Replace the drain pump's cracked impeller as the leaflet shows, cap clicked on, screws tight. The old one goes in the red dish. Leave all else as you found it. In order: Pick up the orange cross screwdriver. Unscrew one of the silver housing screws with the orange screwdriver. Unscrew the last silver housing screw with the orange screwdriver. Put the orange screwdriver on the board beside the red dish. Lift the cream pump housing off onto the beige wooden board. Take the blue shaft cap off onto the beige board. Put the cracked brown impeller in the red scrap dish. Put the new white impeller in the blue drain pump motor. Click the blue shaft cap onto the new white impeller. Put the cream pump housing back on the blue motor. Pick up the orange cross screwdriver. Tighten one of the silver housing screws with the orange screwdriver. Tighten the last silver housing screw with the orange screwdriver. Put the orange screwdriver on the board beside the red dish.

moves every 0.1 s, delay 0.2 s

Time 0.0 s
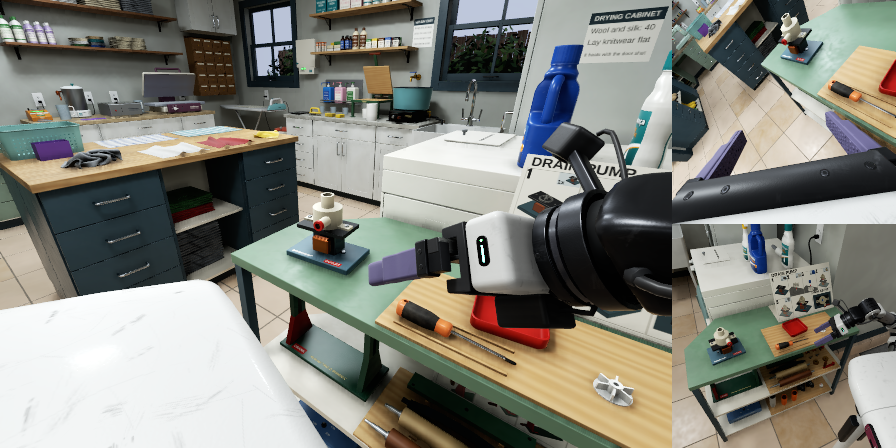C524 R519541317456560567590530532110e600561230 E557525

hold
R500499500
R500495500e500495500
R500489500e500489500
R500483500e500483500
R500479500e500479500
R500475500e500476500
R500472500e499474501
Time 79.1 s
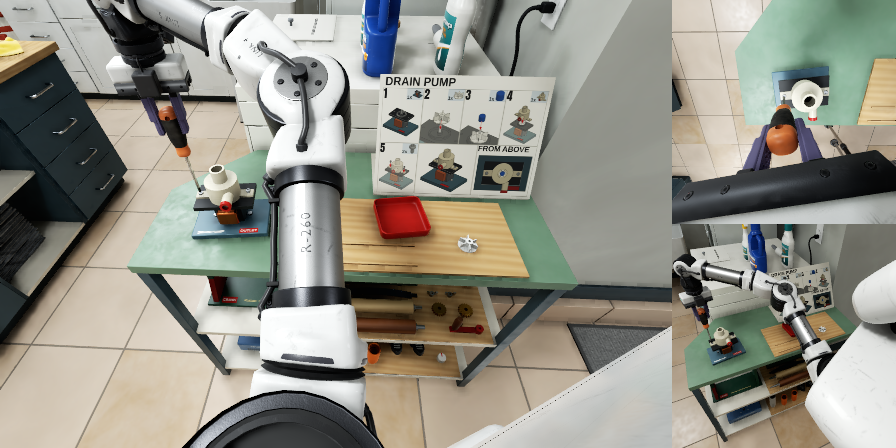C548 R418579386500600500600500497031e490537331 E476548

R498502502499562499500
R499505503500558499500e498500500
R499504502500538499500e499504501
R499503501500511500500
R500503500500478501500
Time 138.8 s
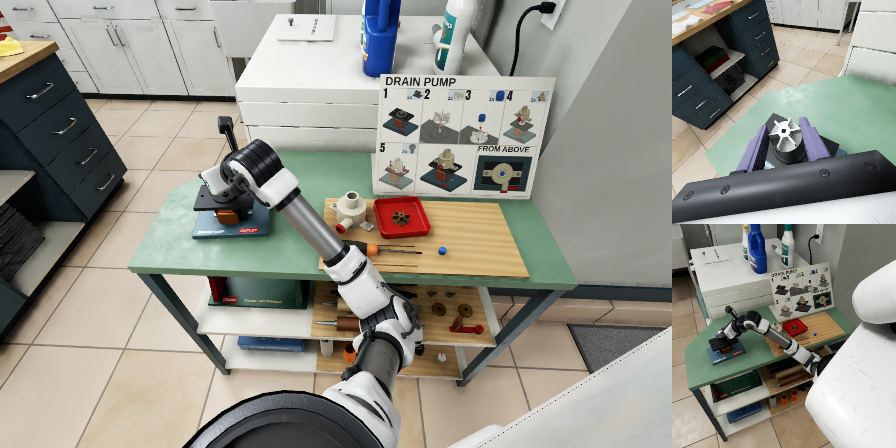C548 R430608389442557558571500570042e522630311 E476548

R500511499
R501510500
R500508500
hold
hold
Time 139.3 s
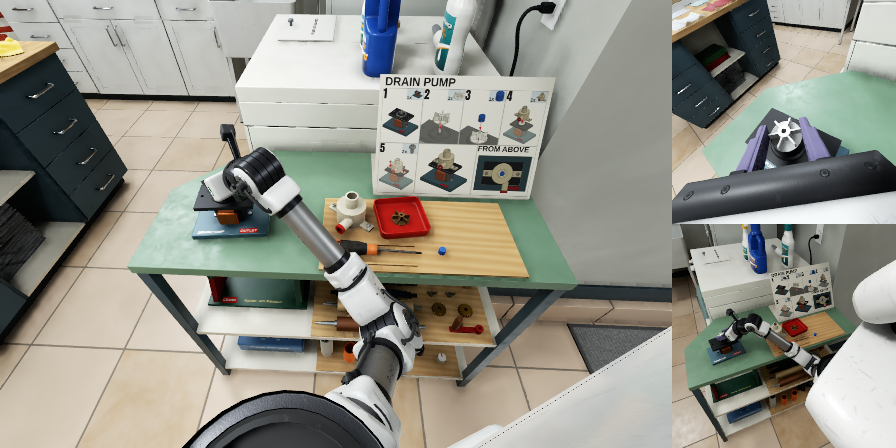C548 R430612388442557558571500571042e522633309 E476548

hold
R500504500
R500509500
R500512500
R500511499
R500506499
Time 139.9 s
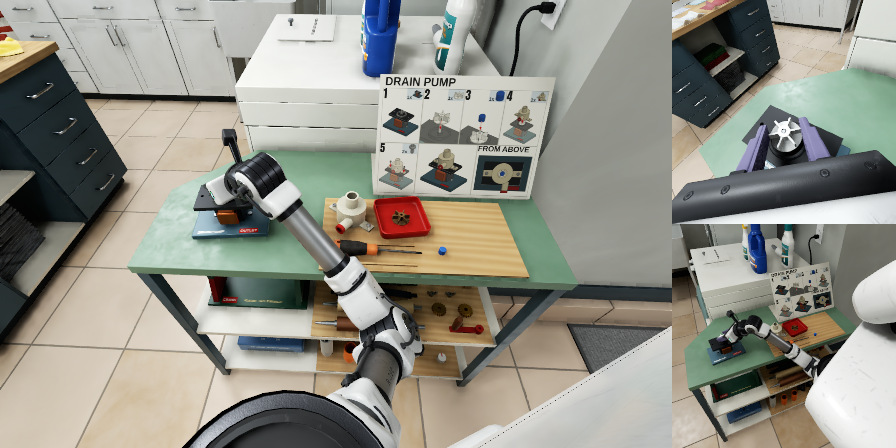C548 R430615388442557558571500571042e522635307 E476548

hold
R500503500
hold
R500503500499500499514
hold
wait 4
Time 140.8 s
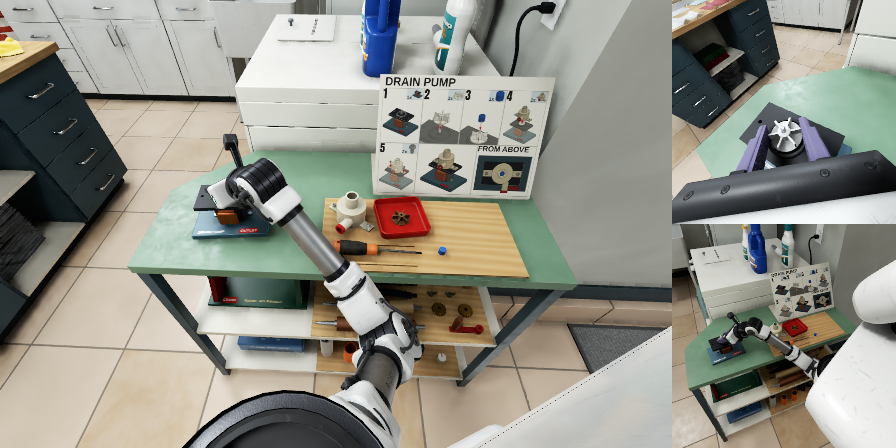C548 R430617388442557558571500571052e522636306 E476548

R500499500
R500490500
R503482499500501500500
R521484496500505500500
R540492491500508500496
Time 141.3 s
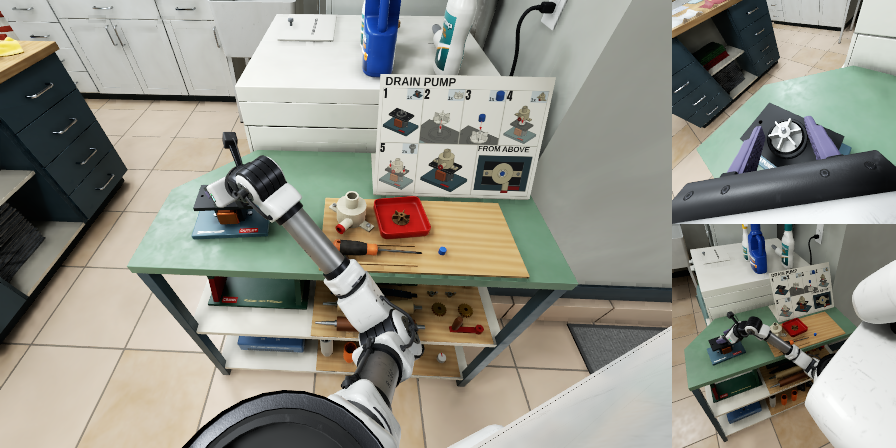C548 R431613388442557558571500570056e522634308 E476548

R554500489500511500500
R558506488500512500494
R560510488500513500500e514520462
R560511488500513500500
R560511488500513500500
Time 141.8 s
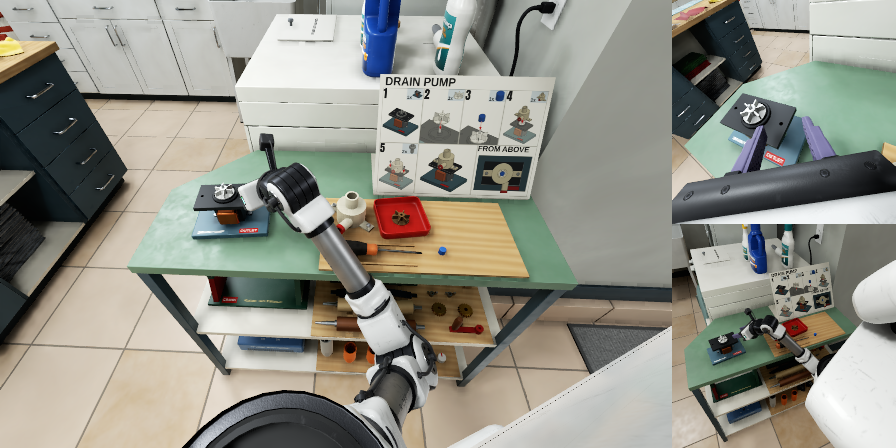C548 R457613383454557568583500556050e530641293 E476548

R560511487499513499496
R560511487499513499500
R561511487499512499500
R561511487500512500500
R561511487500513500495
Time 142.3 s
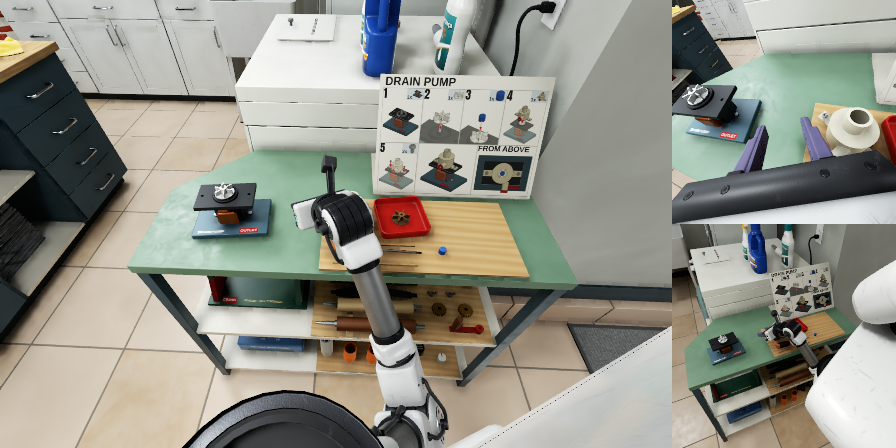C548 R488618377471557577593500536046e530651274 E476548

R560511487500513500500
R561511487499513499500e491508477
R561511487499513499500e493506481
R561510487499513500496e493505484
R560510486500513500500e492505487
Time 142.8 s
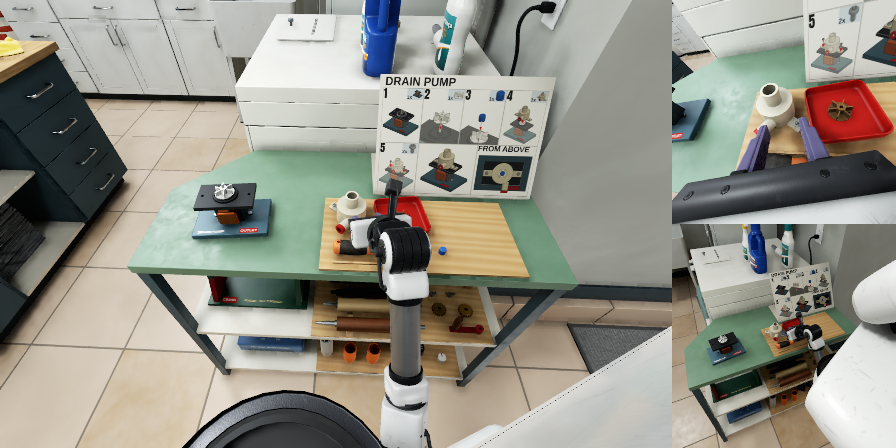C548 R520624370489557581599500513041e524657260 E476548

R560510486500513500500e495503488
R557510487500512500500e498502490
R553509488500512500497e501500492
R542508490500509500500
R529505493500507500500
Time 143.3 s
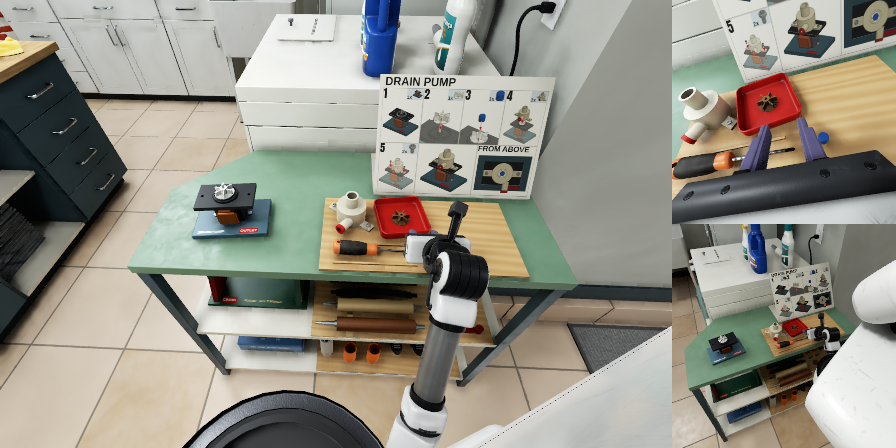C548 R550629364507557582600500492034e521658255 E476548

R515502496
hold
R501500500
hold
R500501501
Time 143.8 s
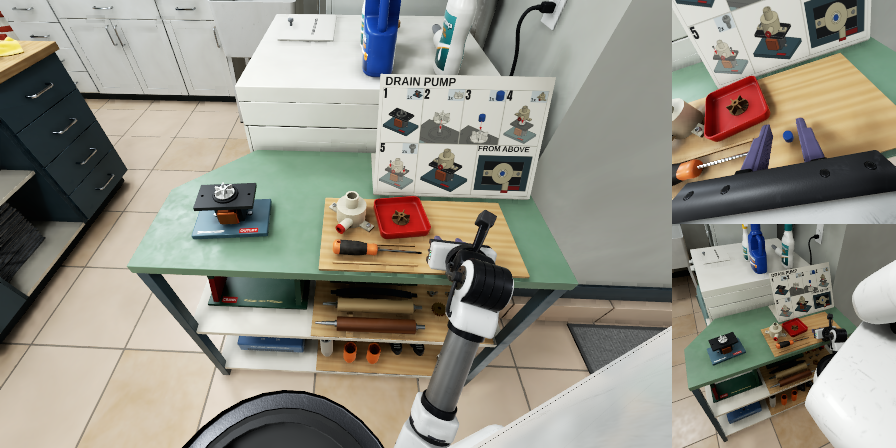C548 R558630362512557581599500485034e522658254 E476548

R500505502499500499500
R500511504
R500514505
R500515504
R500513502
R500511501
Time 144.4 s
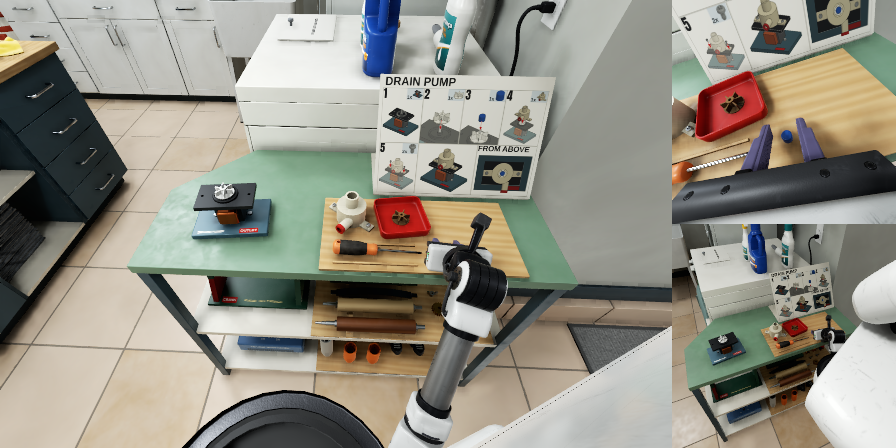C548 R558635363512558581599499486034e519659254 E476548

R500507500
hold
hold
R500500500500500500466
hold
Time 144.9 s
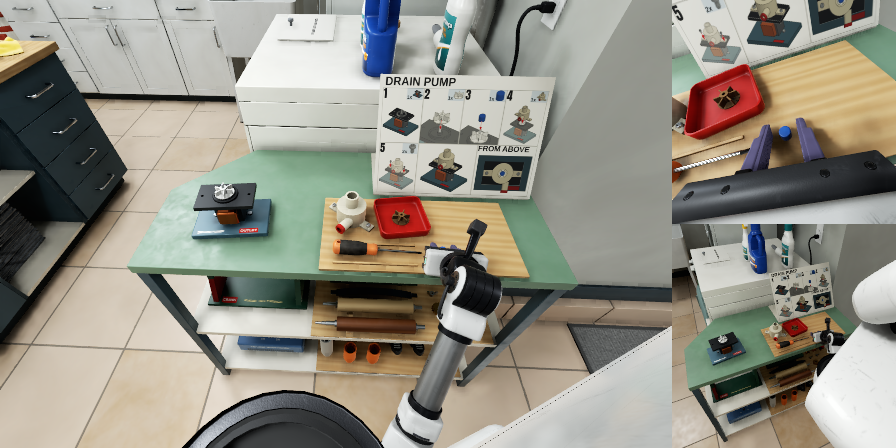C548 R558638364512558581599499486034e515660254 E476548

hold
hold
hold
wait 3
R500490500
R497480501
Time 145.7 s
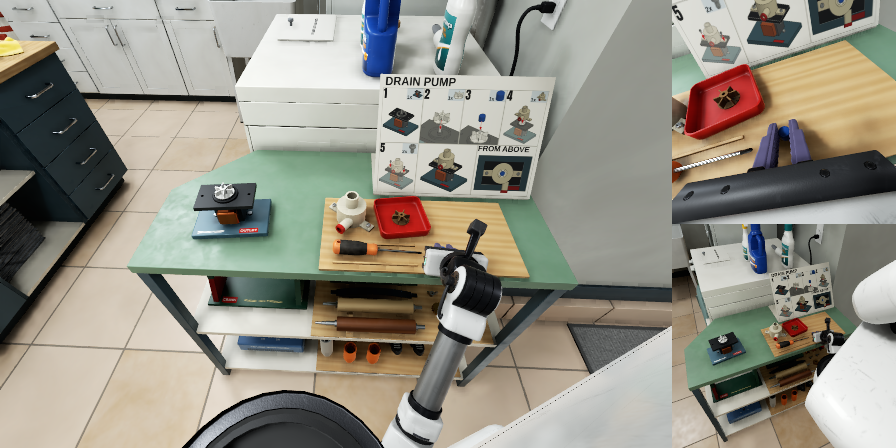C548 R558638364512558581599499486015e515660254 E476548

R479475505500496500500
R458476510500491500500
R444480513500488500500e512495508
R439484513500487500500
R438486513500487500500
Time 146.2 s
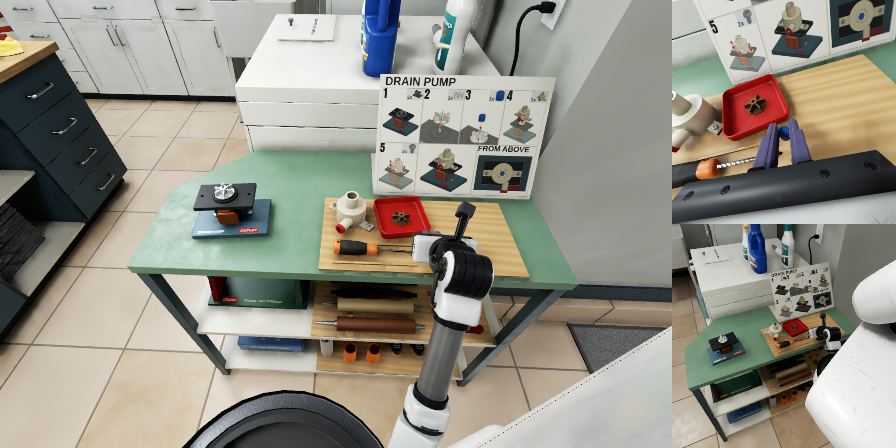C548 R543628367504558582600499496015e523657257 E476548

R438486513500486500500
R438486513500486500500
R438486513500487501500
R438486513500487501500
R438486513500487500500e516484530
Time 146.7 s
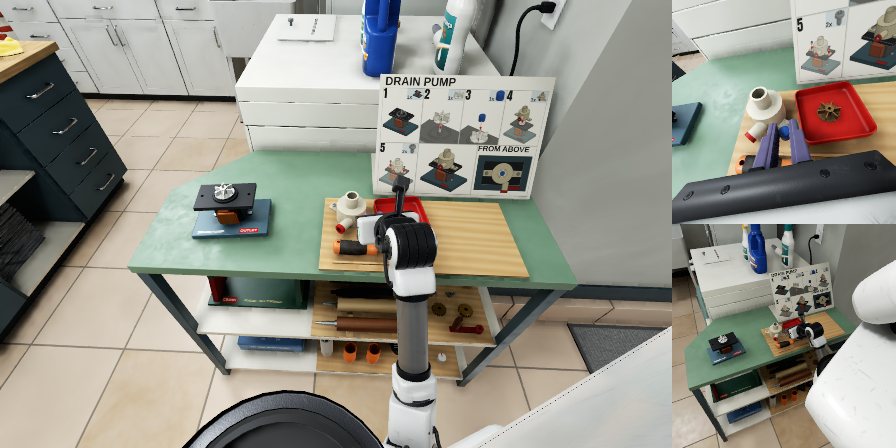C548 R511620373485558580598499519015e529653266 E476548

R438485513500487500500
R439485512500487500500
R439486512500486501500
R439486513501486501500
R439486513501487501500
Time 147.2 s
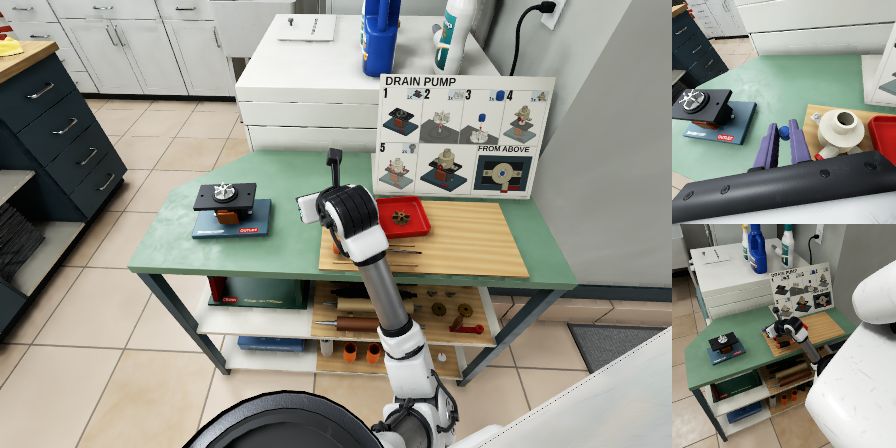C548 R479613379467559574591500542015e535644284 E476548

R438486512500487500500
R439485512500487500500
R439485512501487501500
R442488511501488501500
R447493511500489501500
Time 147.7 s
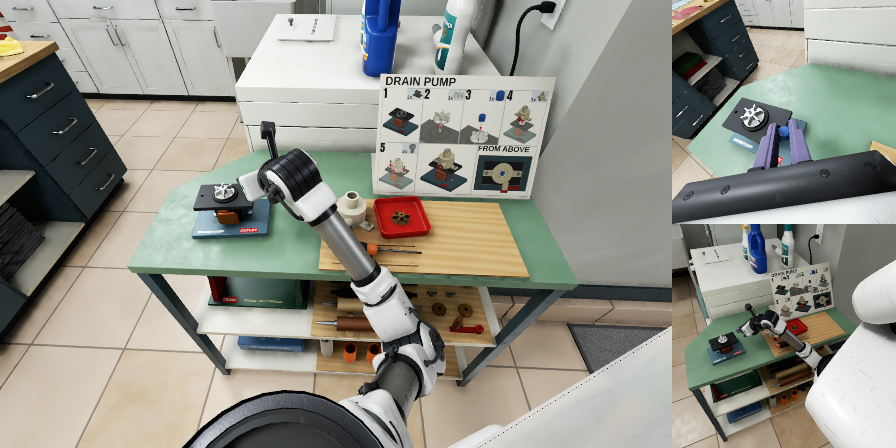C548 R446606385450558564579500562015e529632306 E476548

R464504508500492501500
R482515504
R495514501501499500500
hold
hold
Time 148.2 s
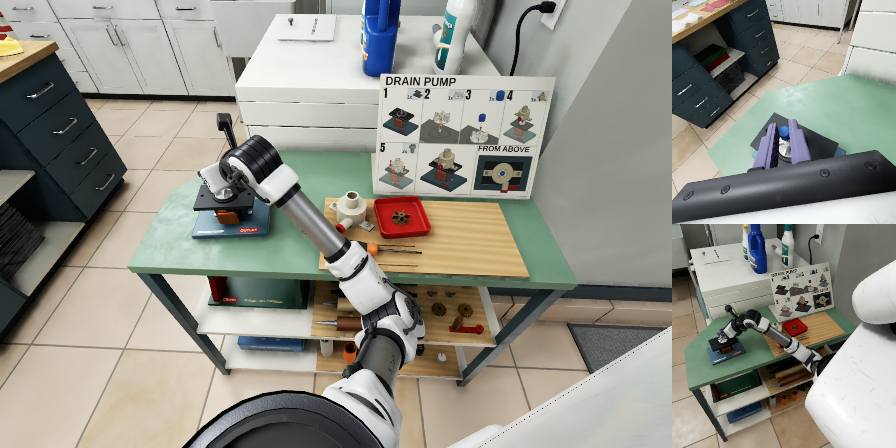C548 R430608388443558558571500570015e523629312 E476548

hold
hold
hold
R501500501
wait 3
R500504499500500501500
R500509499
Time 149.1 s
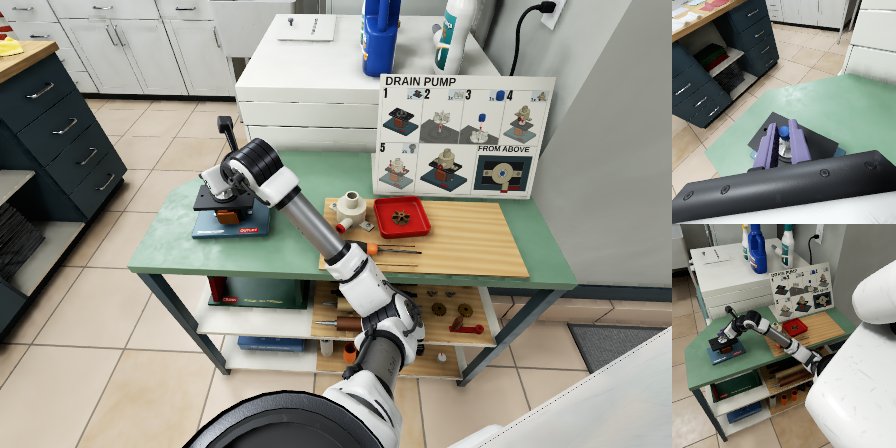C548 R430608389443558558571500570015e523629312 E476548

R501511499
R501509500
R500506500
hold
hold
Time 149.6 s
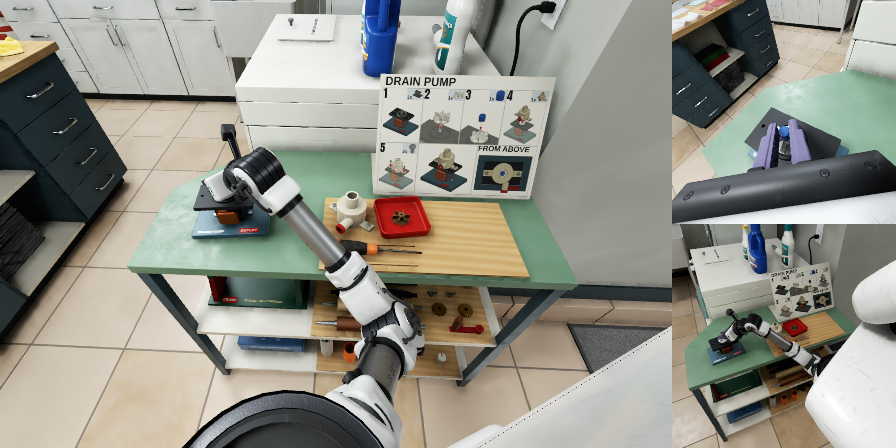C548 R430612388442557558571500571015e523632309 E476548

R500504500
R500507500
R500509500
R500510500
R500510500
hold
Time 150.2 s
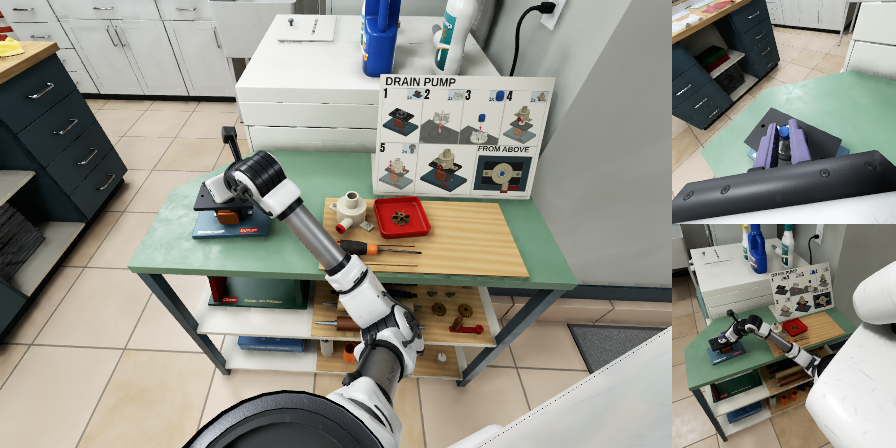C548 R430612388441556559571500570015e523633308 E476548

hold
R500507500
R500504500
R500501500
R500498500
hold
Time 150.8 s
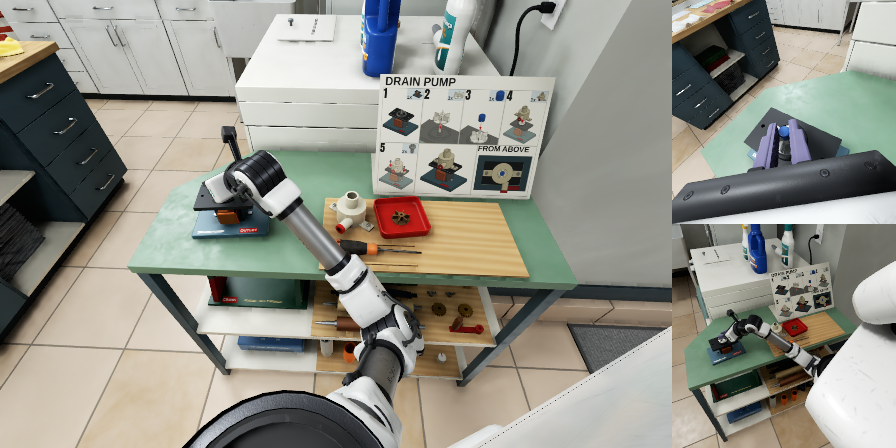C548 R430612388442557558571500571015e523632309 E476548

hold
R501497500500500501515
hold
hold
hold
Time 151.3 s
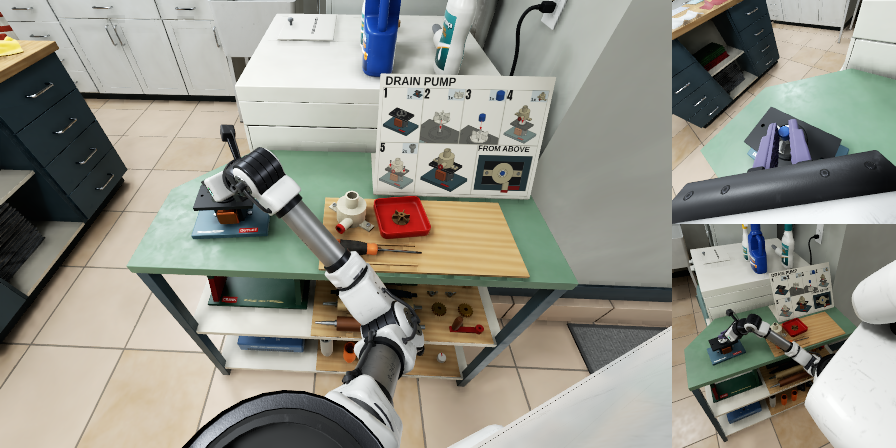C548 R430612388442558558571500571015e523632309 E476548

hold
hold
R499500500
R499493500
R503485500500501500503
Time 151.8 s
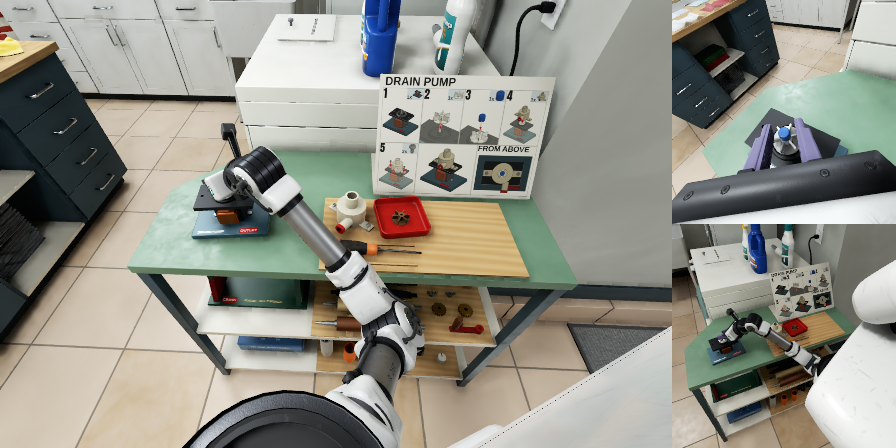C548 R430611388442557558571501570030e523632309 E476548

R520484500500505499500
R538490501500510499504
R551499502500515500500
R556507502500517500504
R558511502500517500500
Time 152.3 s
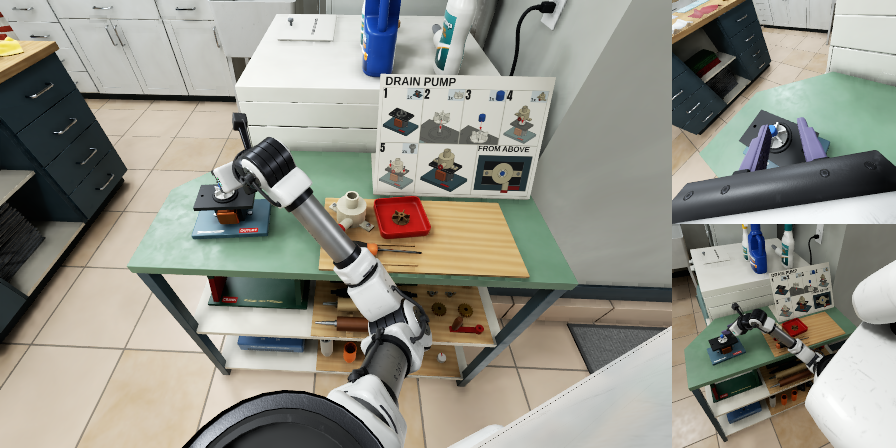C548 R444606389450557565579500561037e528631307 E476548

R559512502500517500504
R559512502500518499500
R559512501500518499504
R559512501500518500500
R559511501500517500503
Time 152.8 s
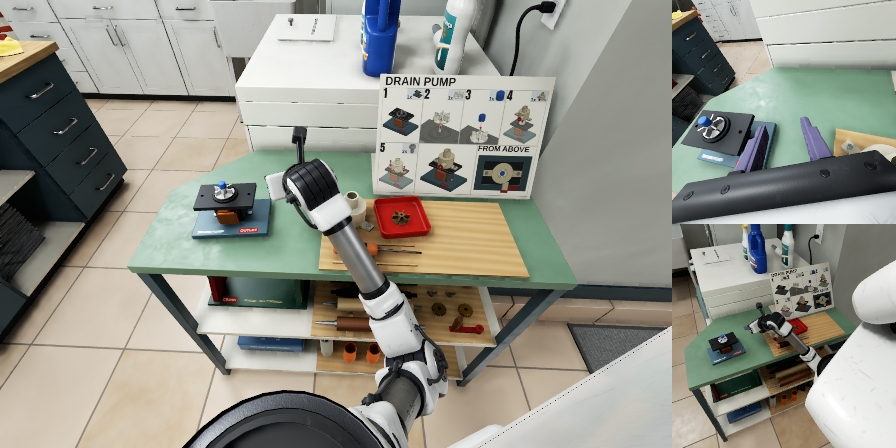C548 R474612390473557578594500533049e533640293 E476548

R556510501500516500500
R551509500500515499500
R540508500500512500500e503504487
R527506500500509500500
R514503500
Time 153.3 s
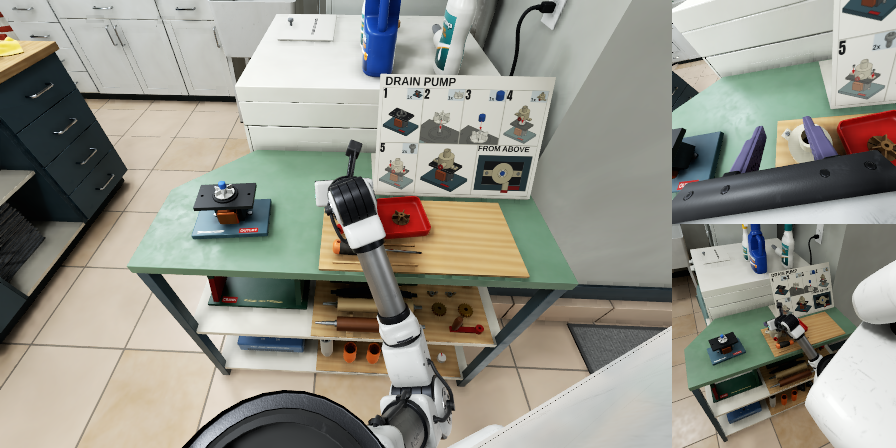C548 R501616390494556582600500507052e534645282 E476548

R505501500500502499503
hold
hold
hold
hold
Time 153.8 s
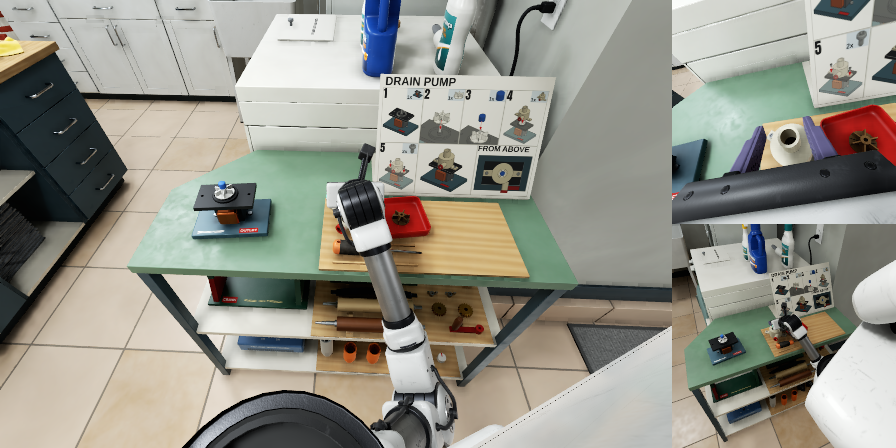C548 R505617390498556583600500502055e534646281 E476548

hold
R500506503
R501513506
R501516506499499501500
R500516503
R500515501500500500500
R499514500
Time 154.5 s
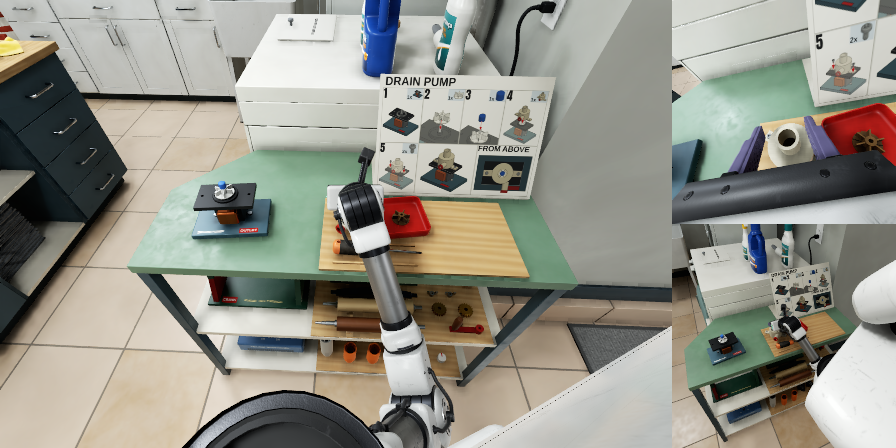C548 R505622392497557582600501503055e532648279 E476548

R500509500
hold
hold
R500500500500500500460
R500500500500500500460
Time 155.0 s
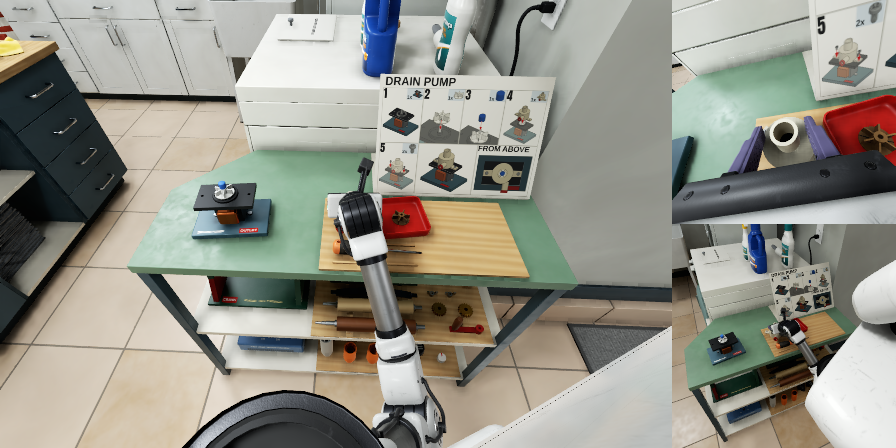C548 R505627393498557582600500503055e529650277 E476548

R500500500500500500460
R500500500500500500460
R500500500500500500462
hold
hold
hold
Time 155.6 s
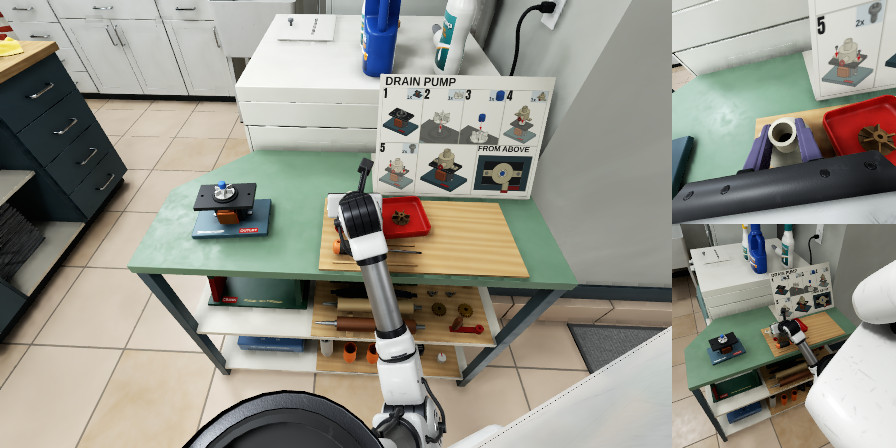C548 R505627393498557582600500503031e529650277 E476548

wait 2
R500490500
R497480500500499500500
R482472498500494500500
R465469496500489500500
R452469494500485500500
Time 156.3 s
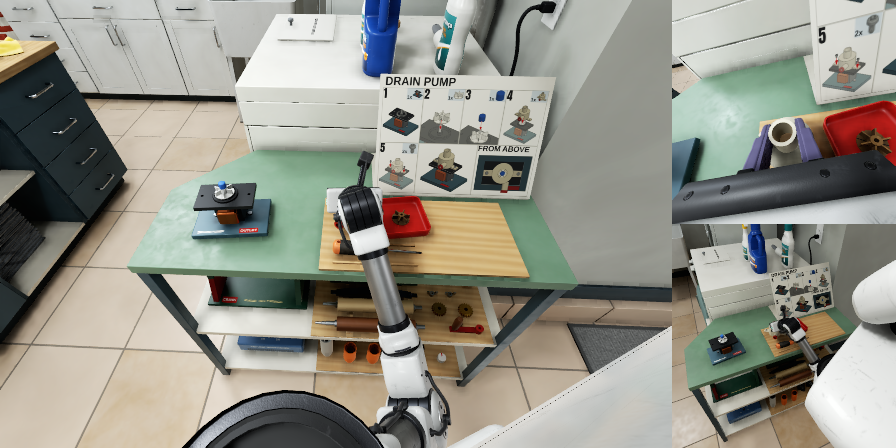C548 R502620392495557582600500506031e533646281 E476548

R446471493500482500500
R443472492500481501500e506478529
R443473492500481501500
R443473492500482500500
R443473492500481500500
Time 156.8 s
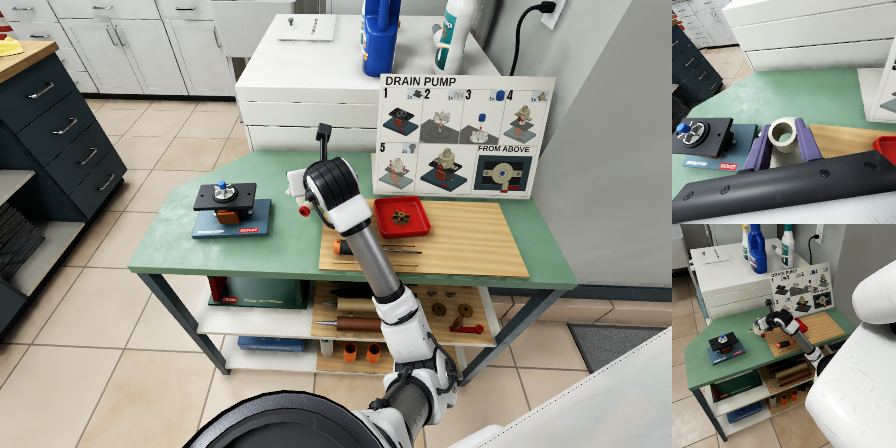C548 R475605388471557577594501535031e536636296 E476548

R444473492500481501500
R445473491500482501500
R446476491500483501500
R451481492500484500500
R467497495500488500500
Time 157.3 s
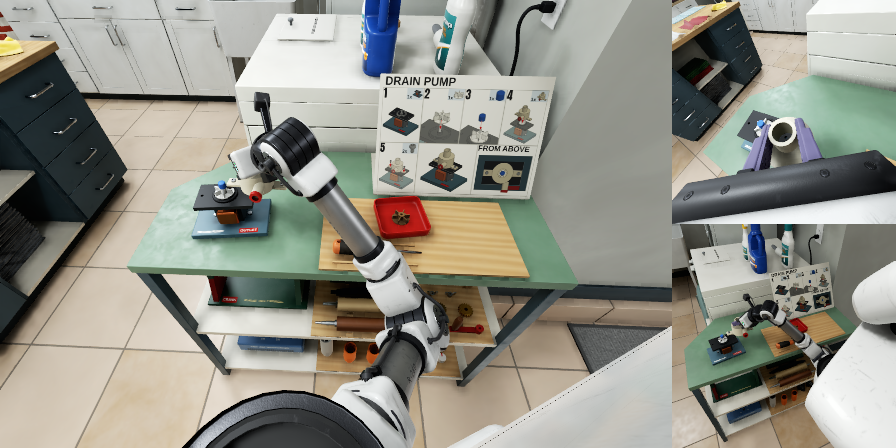C548 R446592383448558563577501563031e531623313 E476548

R483510497
R494512499500498501500
R499505499
hold
hold
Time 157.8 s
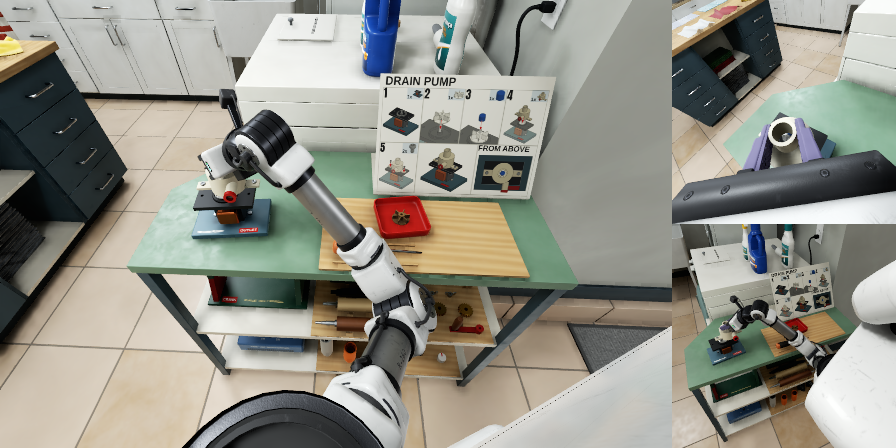C548 R436593382441558556570501572031e528622315 E476548

hold
R494501507
R487504514500501500500
R482508518
R483513518500501500500
R489518512
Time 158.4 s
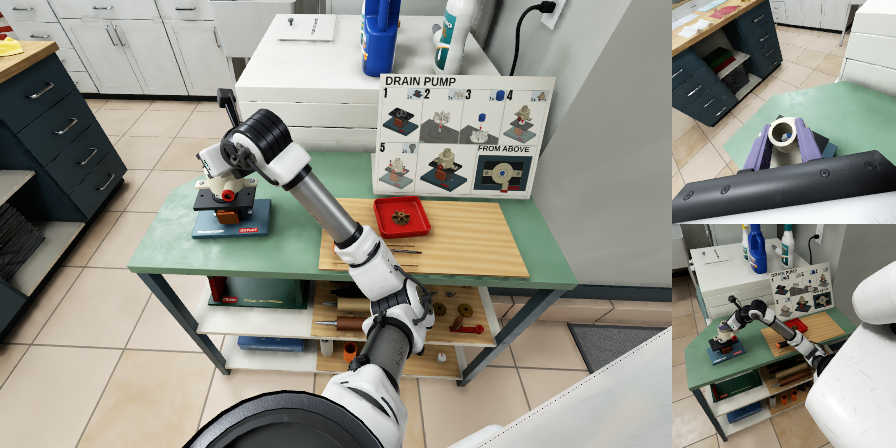C548 R433594385441558557570501571031e525621317 E476548

R496522505500501500500
R500519501
R500514500
R500511499
R500509500
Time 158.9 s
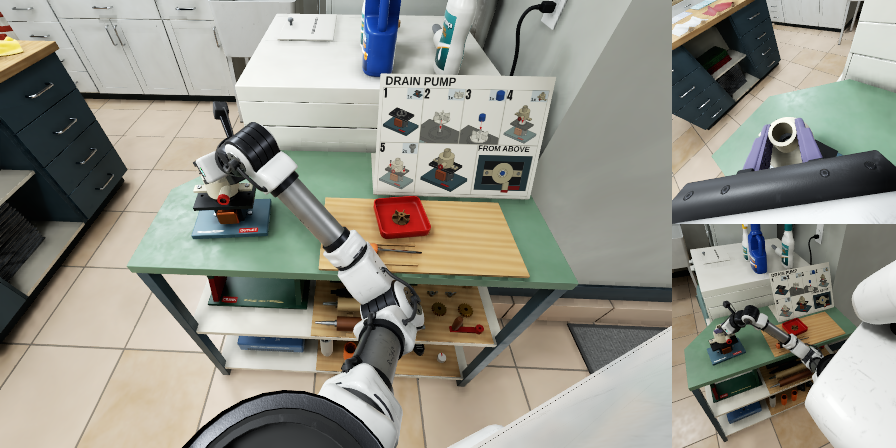C548 R429603390442558557571501571031e522626315 E476548

R501506500
hold
hold
R500501500
R500501500499500500519
